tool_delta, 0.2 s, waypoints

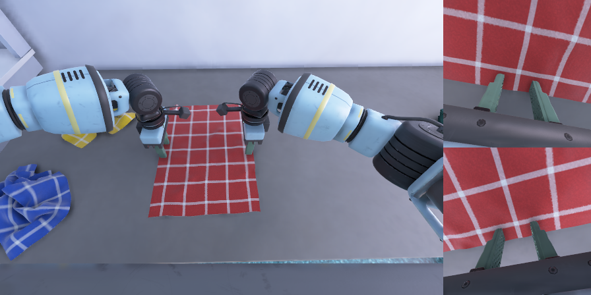R 83 497 367, 0 100 0, -2 0 100, 41. L -179 497 355, 0 100 1, 0 1 -100, 40. Base. Head 0 54. Camera 1264, 0 81 58, 100 0 0

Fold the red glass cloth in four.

R500500503 L500500504 B500500500
